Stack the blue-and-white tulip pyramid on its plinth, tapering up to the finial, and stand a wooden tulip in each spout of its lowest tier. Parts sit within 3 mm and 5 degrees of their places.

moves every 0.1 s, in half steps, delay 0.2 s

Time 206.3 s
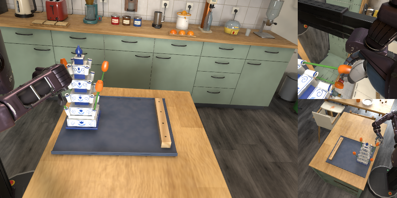C533 R420603429503548588400508499025t513521604i520559605m505560605r491536547l482535543e411582335

hold
hold
hold
Rt500511497i500495499m499495499
R500500500t500504499i500498499m500498499
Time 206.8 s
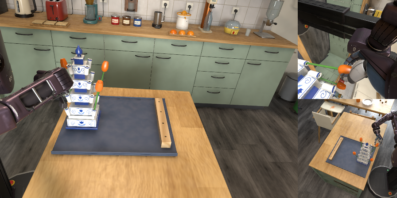C533 R421606429503548588400508499025t513521604i520559605m505560605r491536547l482535543e411583336

Rt500499500i500501500m500501500
Rt500497500i500503500m501503500
Rt500495500i500505500m500505500
R499498502t500492500i500507500m500507500r500500503l500499503
R499492491t500494500i500504500m500503500r500499503
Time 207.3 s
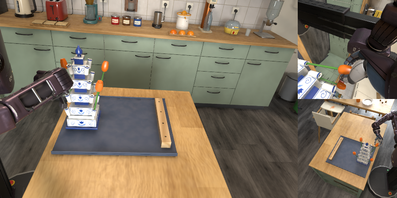C533 R421606429503548588400508499030t513519605i520561605m505562605r491536547l482535543e411583336

R497486478t500497500r500498506l501498505
R498482471r500500503l500500503
R498480470r500500503
R503474463500504500500r500500502l500500501
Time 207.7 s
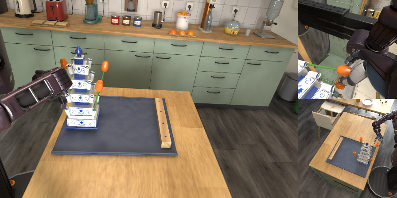C533 R421604426503548588400508499041t512513605i520566605m505566605r491534552l482533547e409581335

R512468455500512500500r500500502l501499502e449482484
R521462452500520500500
R529460455500526500500r500500501
R535460457500528500500
